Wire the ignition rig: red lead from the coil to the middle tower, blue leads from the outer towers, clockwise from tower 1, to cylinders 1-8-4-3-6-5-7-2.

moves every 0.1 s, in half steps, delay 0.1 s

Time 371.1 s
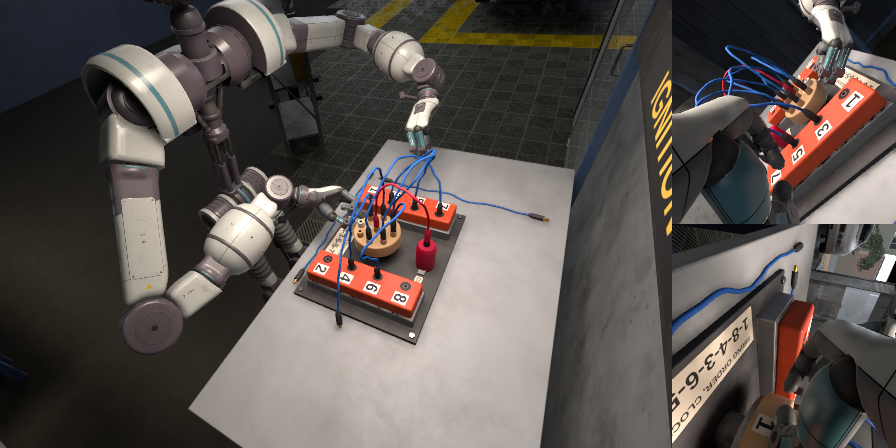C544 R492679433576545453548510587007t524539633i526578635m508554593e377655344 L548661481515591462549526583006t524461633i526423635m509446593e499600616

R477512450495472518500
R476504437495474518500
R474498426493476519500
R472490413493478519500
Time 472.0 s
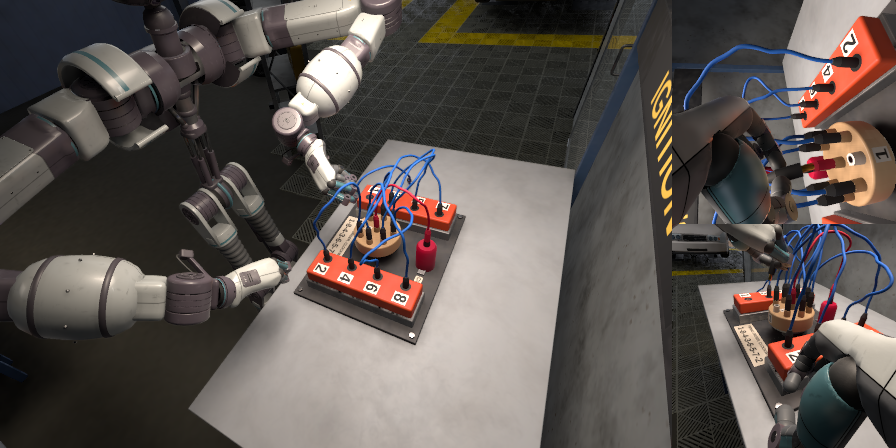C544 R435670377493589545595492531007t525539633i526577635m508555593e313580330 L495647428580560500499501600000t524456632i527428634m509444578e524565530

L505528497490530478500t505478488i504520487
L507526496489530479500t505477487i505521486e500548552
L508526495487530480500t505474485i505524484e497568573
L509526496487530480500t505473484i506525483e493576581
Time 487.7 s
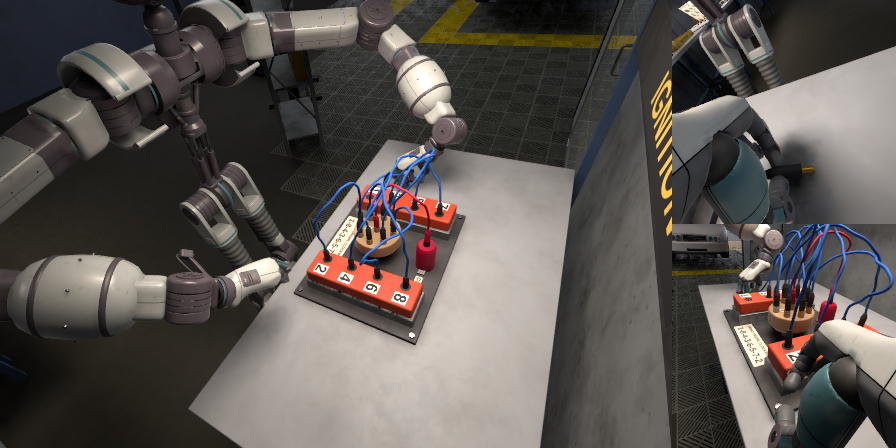C544 R435670377493589545595492531007t525539633i526577635m508555593e313580330 L540699494501600503600500492000t522455631i527427634m509445579e520585565

L483458496496494498500
L465452494492488498500e488472548
L439450490485480495500e479470571
L415452483481474493500e470474589
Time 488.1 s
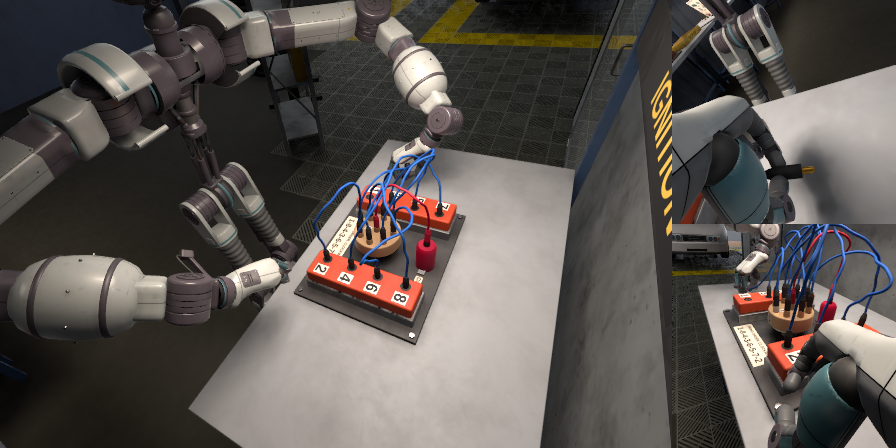C544 R435670377493589546595492531007t525539633i526577635m508555593e313580330 L535690492502600499600498498000t522455631i527427634m509444579e518581571

L403456482479470490500e461480597
L401456480478470488500e457484595
L407456477476470489500e457486588
L414462477476470489500
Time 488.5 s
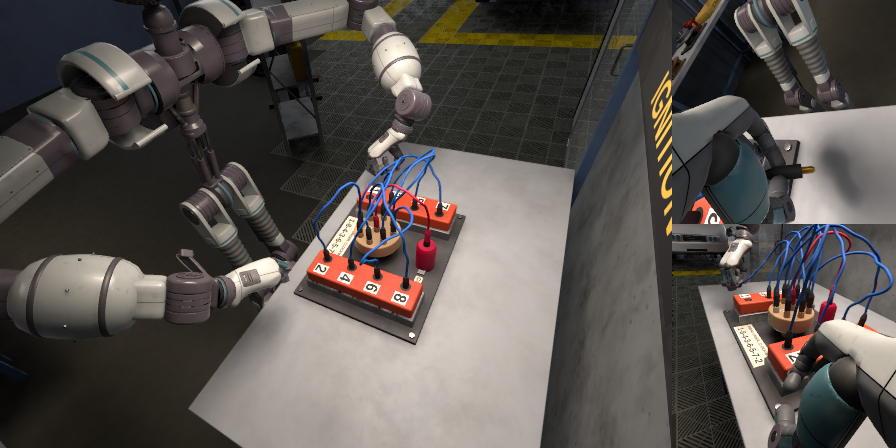C544 R435670377493589545595492531007t525539633i526577635m508555593e313580330 L516680488513598487598490519000t522455631i527427634m509444579e511576590

L428468477478468488500
L441468476480470487500
L453474476480470487500
L466480474480470487500
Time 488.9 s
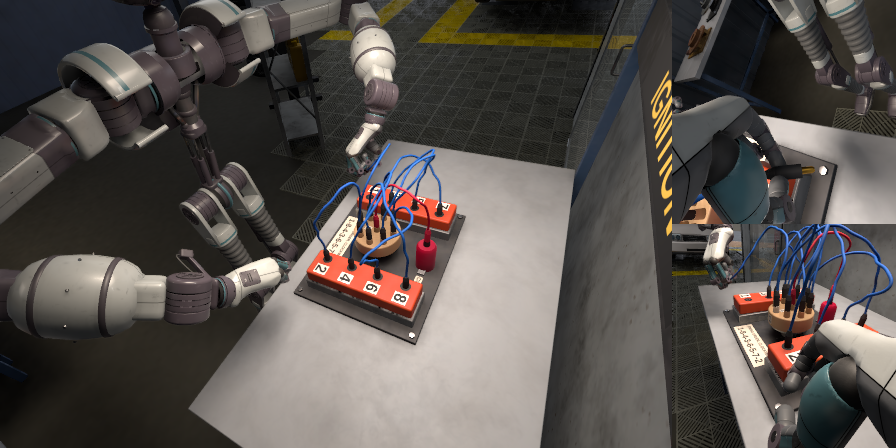C544 R435670377493589545595492531007t525539633i526577635m508555593e313580330 L502673482526594477590485542000t522455631i527427634m509444579e503574604

L482484476480470487500
L494488476480472487500e484500520
L503490475481472486500
L506490472482472483500
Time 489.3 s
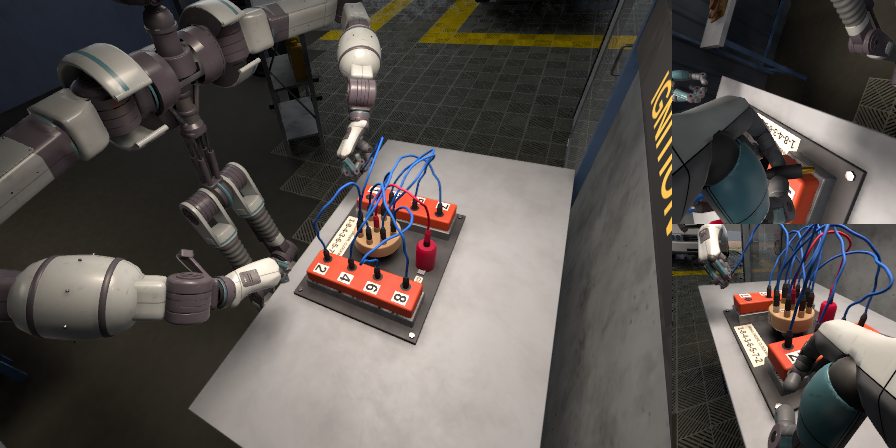C544 R435670377493589546595492531007t525539633i526577635m508555593e313580330 L500670477541587472577484562000t522455631i527427634m509444579e499575610

L506492472482472483500
L506494472480474484500
L507492474477478484500
L508492476475482483500
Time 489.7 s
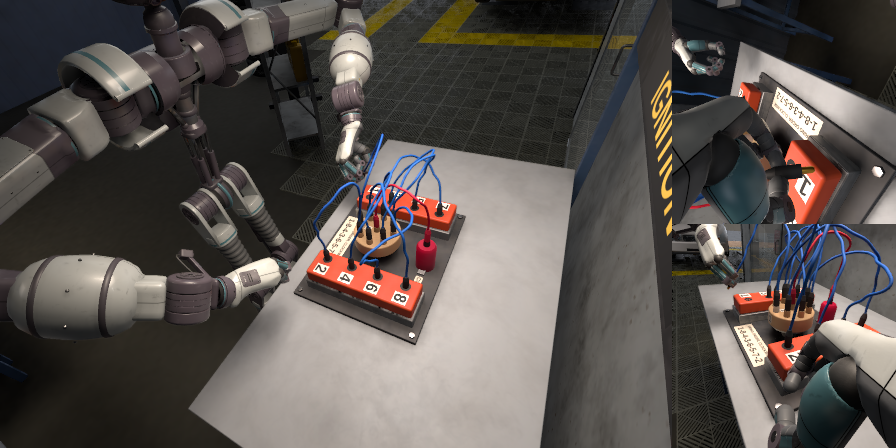C544 R435670377493589545595492531007t525539633i526577635m508555593e313580330 L502668471555578471561485577000t522455631i527427634m509444579e498579611

L509494477471486485500
L509496477469488485500
L509496480470492486500e478546517
L508498483471494488500e477542515
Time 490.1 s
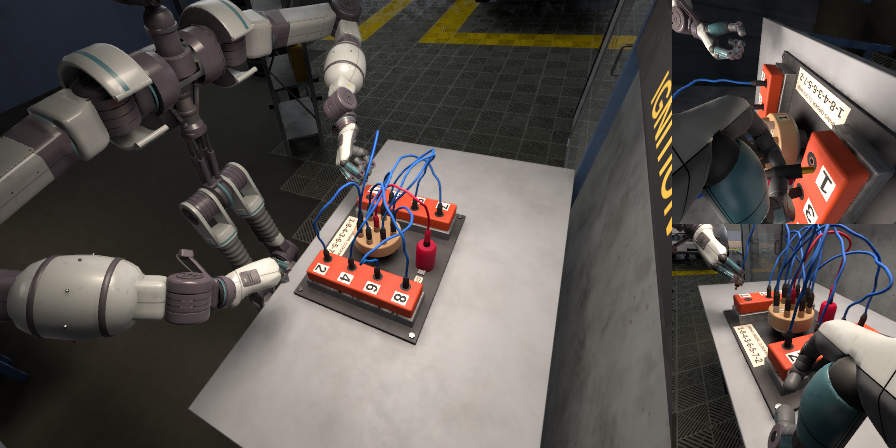C544 R435670377493589545595492531007t525539633i526577635m508555593e313580330 L504665466566566463552496585000t522455631i527427634m509444579e494588614

L510496482469496489500e475546516
L508498483468496487500e474550515
L506502484469496489500e476554511
L507496486472496490500e476550506
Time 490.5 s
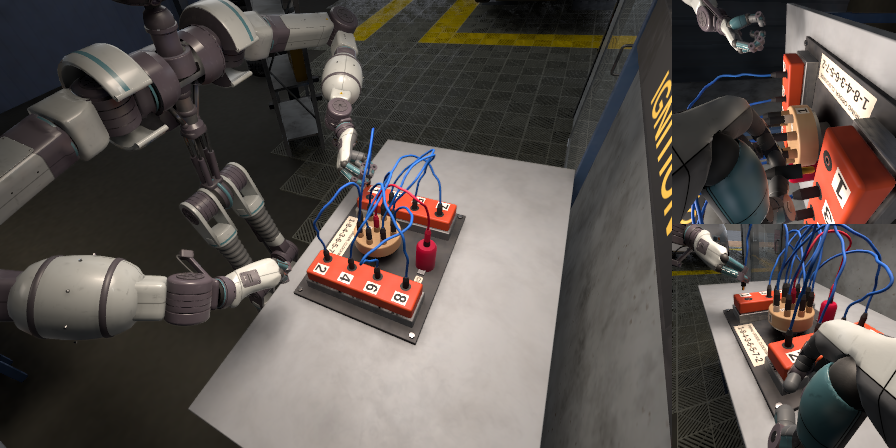C544 R435670377493589546595492531007t525539633i526577635m508555593e313580330 L505664461571552453549511586000t522455631i527427634m509444579e490597616

L502500489477496491500
hold
L501502497
L503500498499500498500
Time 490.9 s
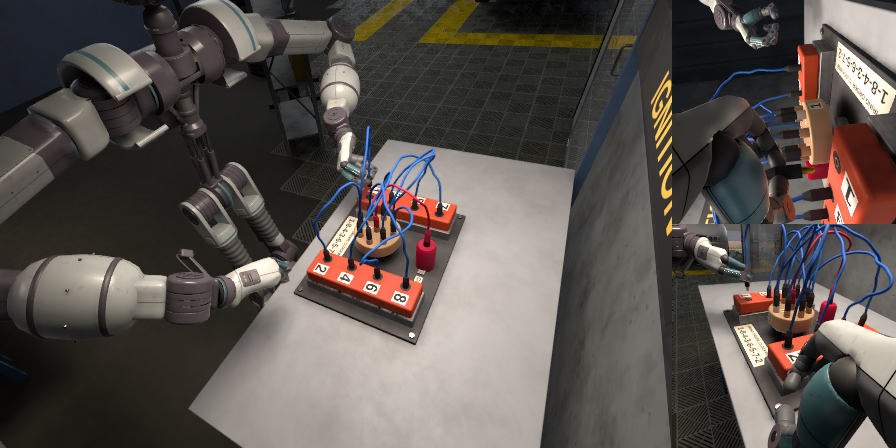C544 R435670377493589545595492531007t525539633i526577635m508555593e313580330 L506663459575542449548520586000t522455631i527427634m509444579e486605617

hold
hold
L499508498499500503500
L495516496499500506500
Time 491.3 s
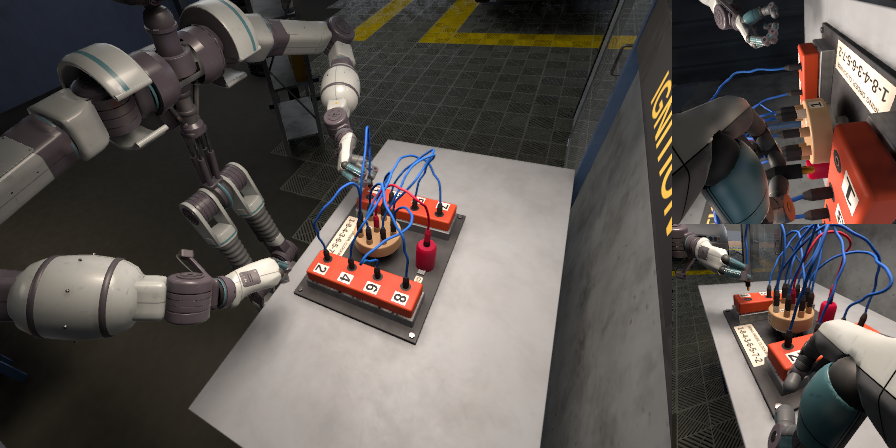C544 R435670377493589545595492531007t525539633i526577635m508555593e313580330 L506663459575542448548520585000t522455631i527427634m509444579e486606617

L495522496499500506500
L495526496499500506500
L498526497
L500522500
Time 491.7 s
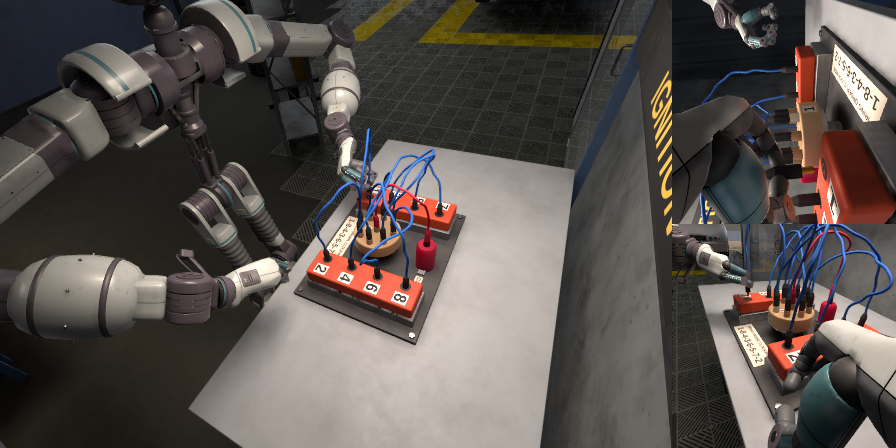C544 R435670377493589545595492531007t525539633i526577635m508555593e313580330 L505668458573544448547523585000t522455631i527427634m509444579e485609616

L500516500
L500510500
hold
hold
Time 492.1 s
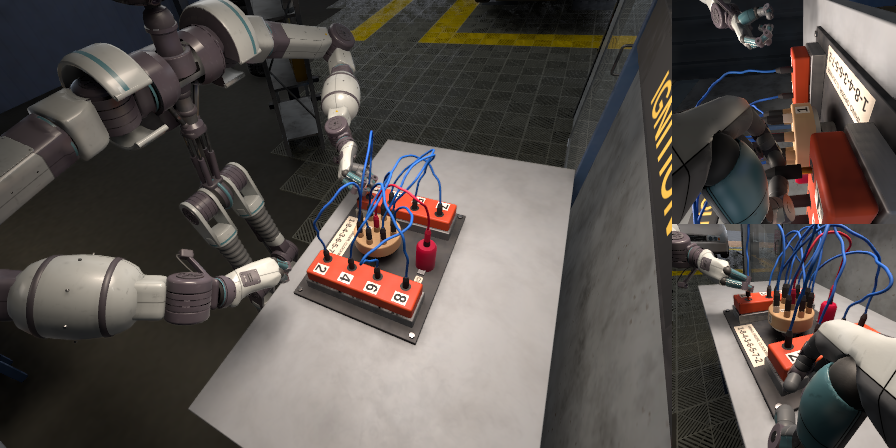C544 R435670377493589545595492531007t525539633i526577635m508555593e313580330 L506671458573544448547523585000t522455631i527427634m509444579e485611616

hold
L500506500
L501508502498500501500
L501510502
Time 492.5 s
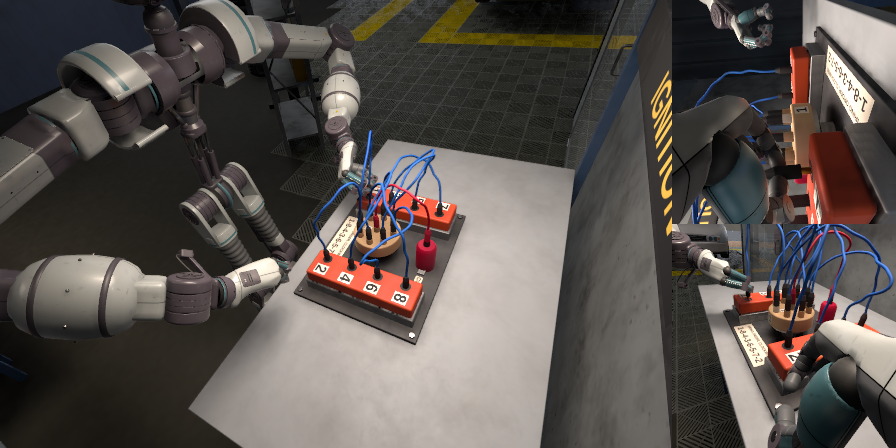C544 R435670377493589545595492531007t525539633i526577635m508555593e313580330 L505671458573544448547523585000t522455631i527427634m509444579e485611616

L504512502497500502500
L504516502
L502520503498500501500
L503516501
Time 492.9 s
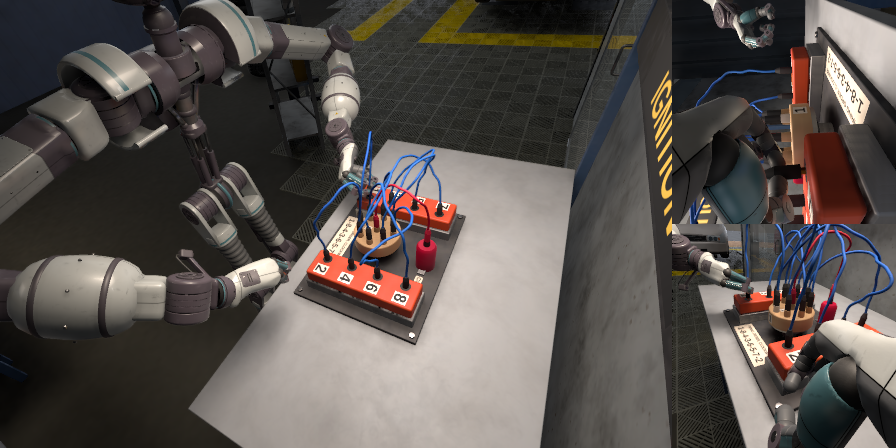C544 R434670377493589546595492531007t525539633i526577635m508555593e313580330 L506673458572544447547525585000t521454630i527426634m509444579e483613616

L503520501
L504522502500500500500
L502526503
L506522501
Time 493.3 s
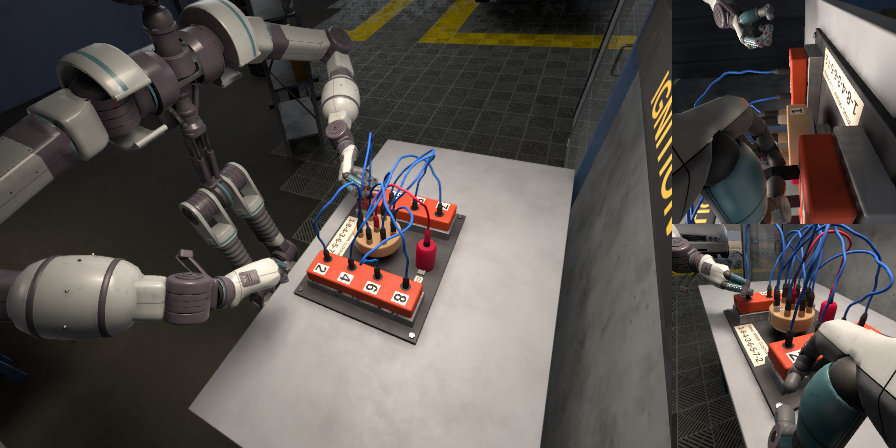C544 R434670377493589546595492531007t525539633i526577635m508555593e313580330 L505675458572544446547526584000t519453630i527426634m509444579e483614616

L505522504
L505522504
hold
hold
hold
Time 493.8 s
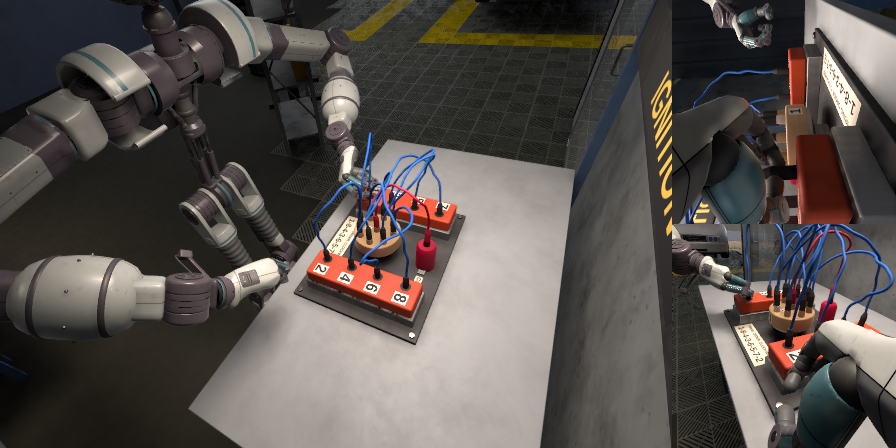C544 R434670377493589546595492531007t525539633i526577635m508555593e313580330 L505675458572544446547526584000t518453629i527426634m509444579e483615616

L505508504
L504498502e504492499
L506496501
hold
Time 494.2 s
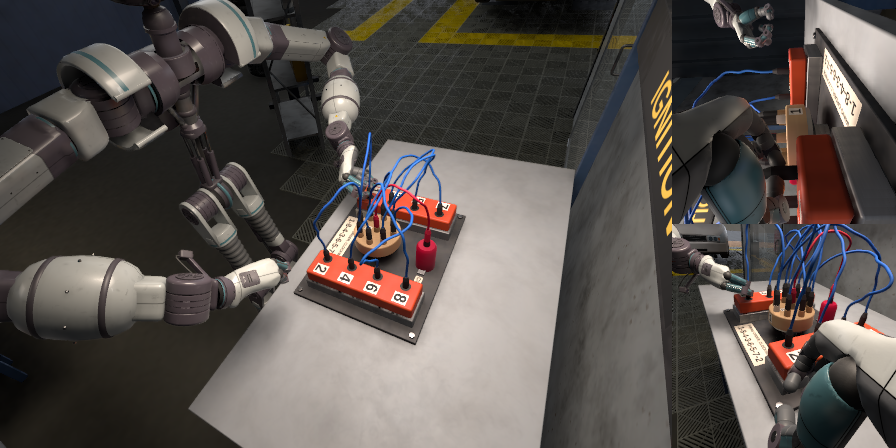C544 R434670377493589546595492531007t525539633i526577635m508555593e313580330 L505675458572545447547526585000t518453630i527426634m509444579e483614616

hold
hold
L500500500500500500500
hold
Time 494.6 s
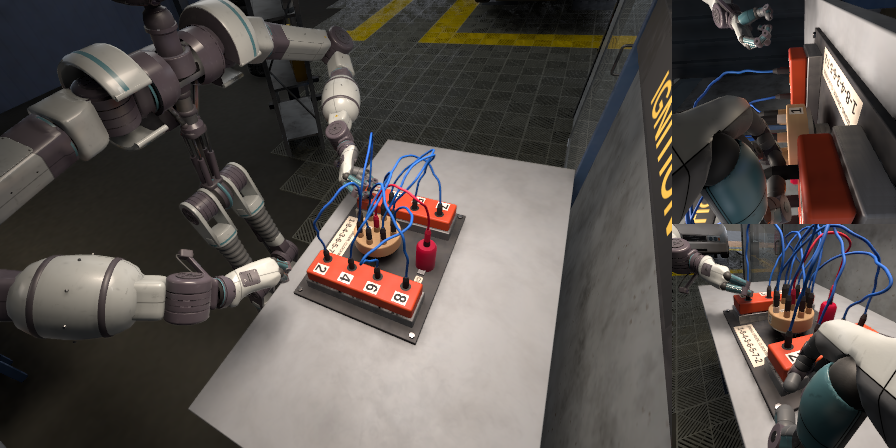C544 R435670377493589545595492531007t525539633i526577635m508555593e313580330 L505675458572544447547526585000t519453630i527426634m509444579e483614616

hold
hold
hold
L500500500
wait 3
R490486495t499497500i499503500 L501500502t505483492i503519490
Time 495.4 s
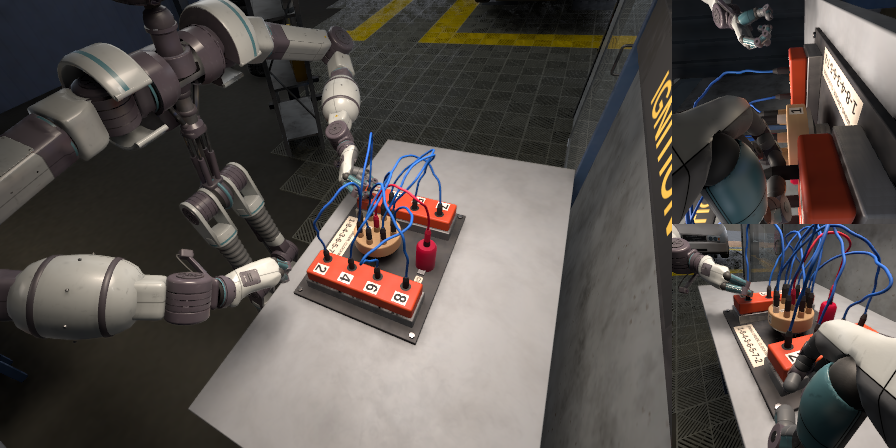C544 R435670377493589545595492531007t525539633i526577635m508555593e313580330 L505675458572544447547526585000t519453630i527426634m509444579e483614616

R482472490t500494500i499506500 L504500502t501496498i500505498
R474458486t500490500i499509500 L504502502499500498500t500501500i499500500
R473456484t500489500i499511500 L502502503i499500500
R474458486499498503500t500490502i499510501 L495496508t500501500i500500499
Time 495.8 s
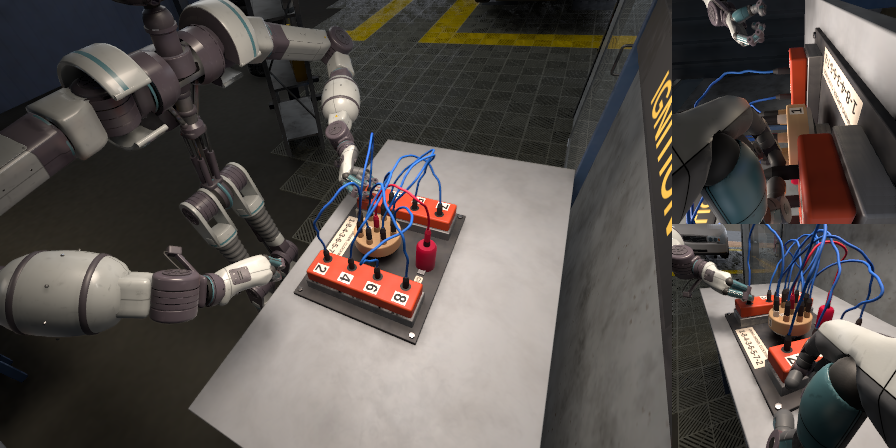C544 R431663374493589545595491531018t524532633i525585635m508555593e308578332 L505675458572544446547526584000t519455630i527424635m509444579e483614616

R481468489i499507501 L488490515
R488482493 L486484526503498501500t500504500i499498499
L492478539504496499500t502509501i499494499m500501505
Rt500499500 L514470555505492497500t503513504i498491498m500500507
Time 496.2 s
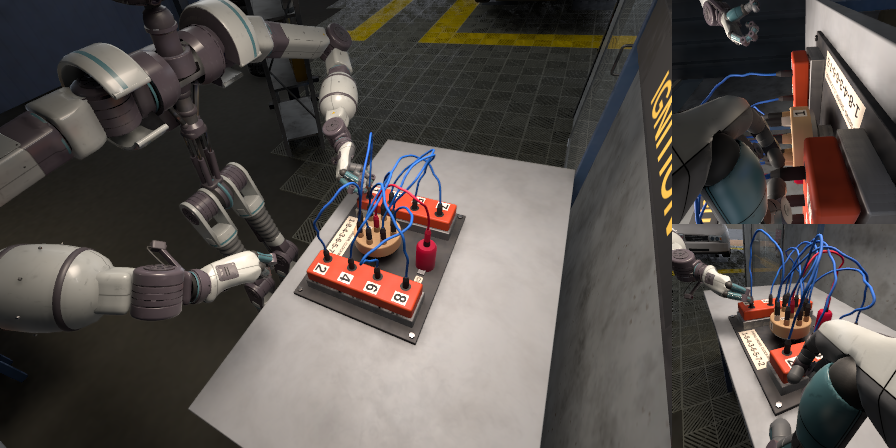C544 R427658372492589545594493532030t524524635i524593636m508555593e302576334 L503672462573544448546525585005t519457630i526419636m509444579e482611619

L540466569507490496500t504514504i498489498m500500507
L556464576510486493500t503513503i498489501m500500507
L563464576513484494500t502509501i499494502m500501506
L564466573515482493500m500501506
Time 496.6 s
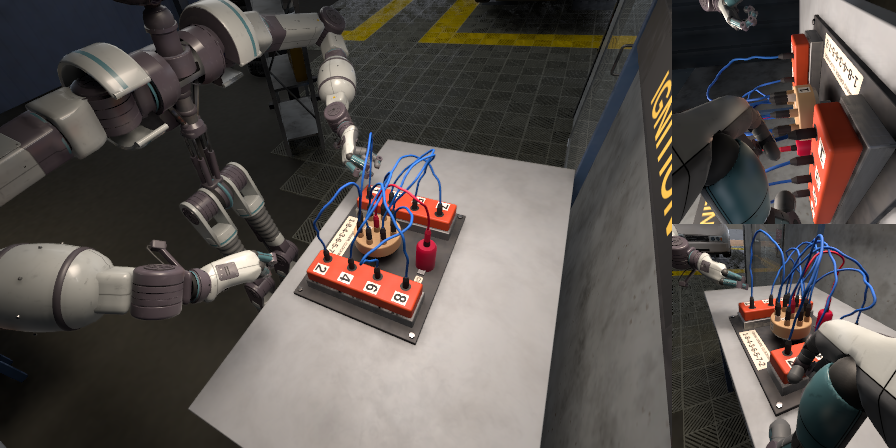C544 R427658373492589545594493532030t524523635i524593636m508555593e303576334 L512665477578544456540518590027t523473634i524408635m509445588e477599627

L562470570516480492500
L560476563519480492500t500501500
L558480560521478491500
L555486555521478491500
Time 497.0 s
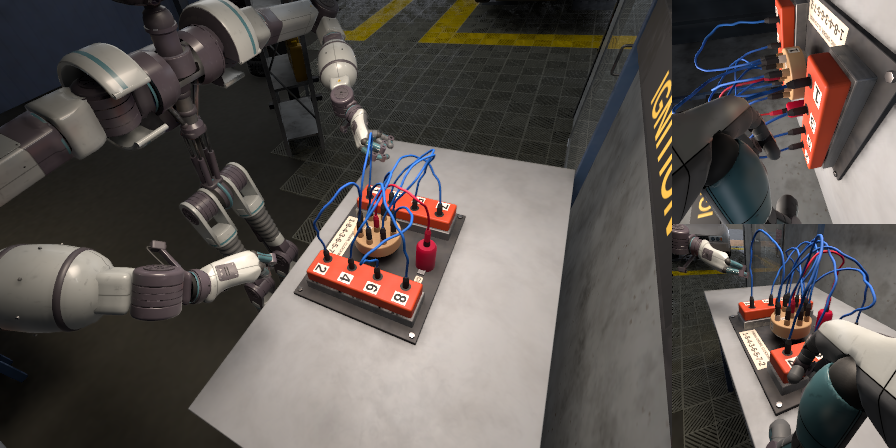C544 R427658373492589545594493532030t524523635i524593636m508555593e303576334 L525659491585544473528505596030t524476634i524407636m509446593e473586633

L547492551522478493500
L537496545520482494500
L523498540516486495500
L512500526508490497500
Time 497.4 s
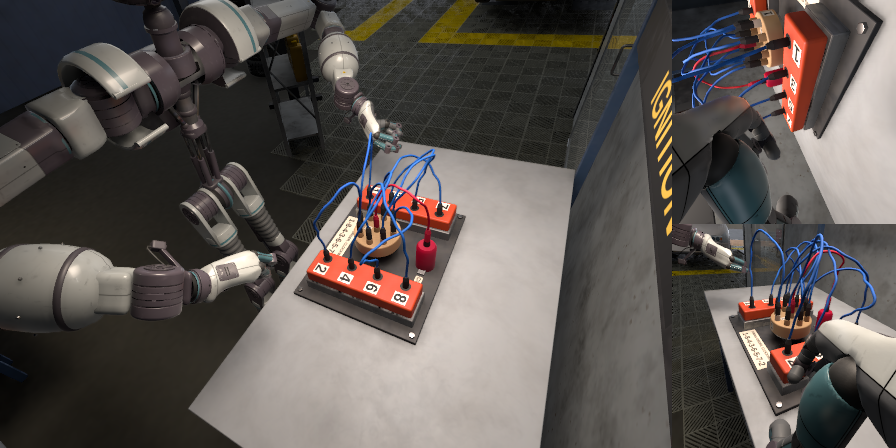C544 R427658373491589545594493532030t524523635i524593636m508555593e303576334 L534657503590542491515490598030t524477634i524407636m509446593e471582635

L504500509
hold
hold
hold
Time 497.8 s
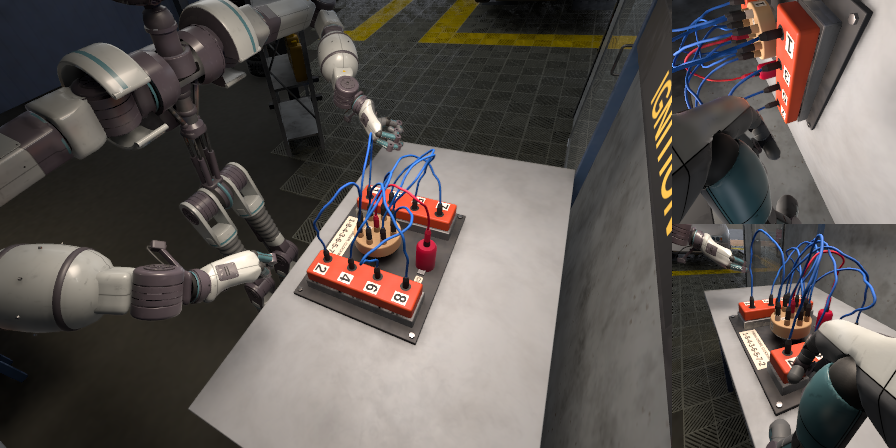C544 R427658373492589545594493532030t524523635i524593636m508555593e303576334 L535657505591542495512487599030t524477634i524407636m509446593e471581635

hold
hold
hold
hold
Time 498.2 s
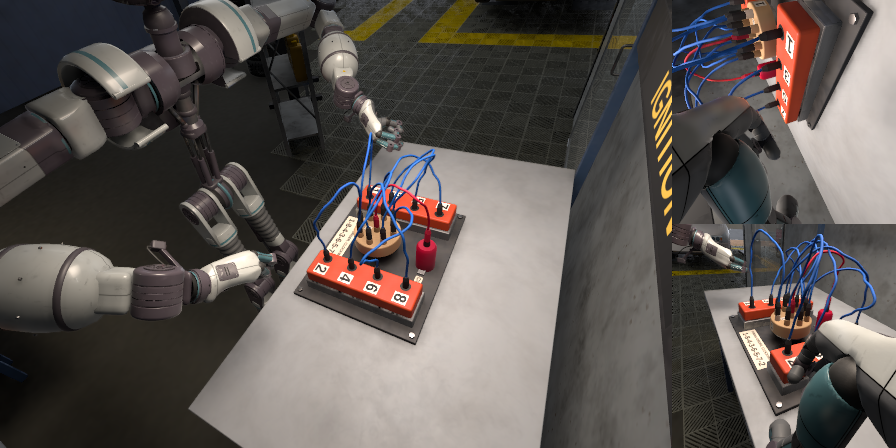C544 R427658373492589545594493532030t524523635i524593636m508555593e303576334 L535657505591542495512487599030t524477634i524407636m509446593e471582635

hold
hold
hold
hold
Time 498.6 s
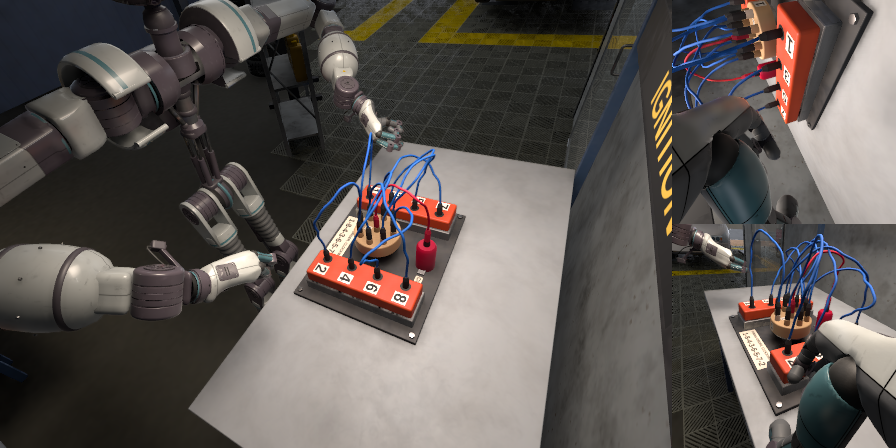C544 R427658373492589545594493532030t524523635i524593636m508555593e303576334 L535657505591542495512487599030t524477634i524407636m509446593e471582635

done
